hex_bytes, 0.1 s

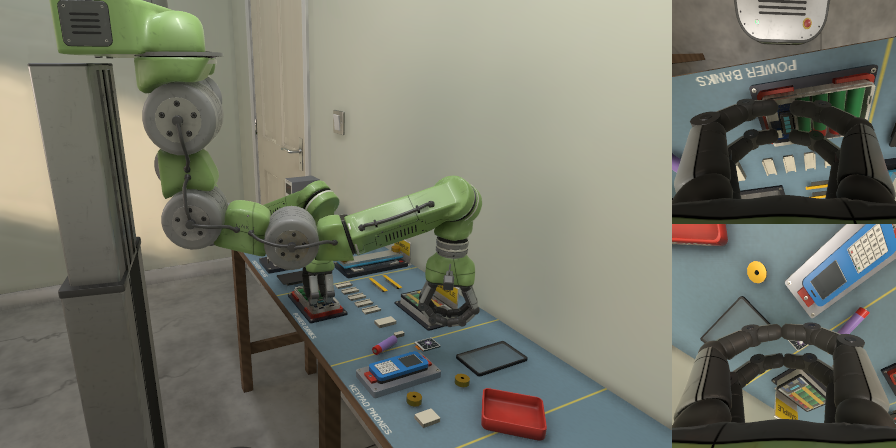R 219 490 853, 0 100 0, -97 0 24, 0, tips 18 -9 130, 18 5 130, -18 6 130, -18 -7 130. L -46 544 1052, -2 100 4, -25 -4 97, 11, tips 18 13 130, 18 -14 131, -18 -13 131, -18 14 130. Base. Camera 580, 0 32 95, 100 0 0

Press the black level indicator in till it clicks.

800800800800800800FFF8008008008008008008008008008008008007F27F68008057F88E9F938007EA8008008168008008178008007E8800800800800
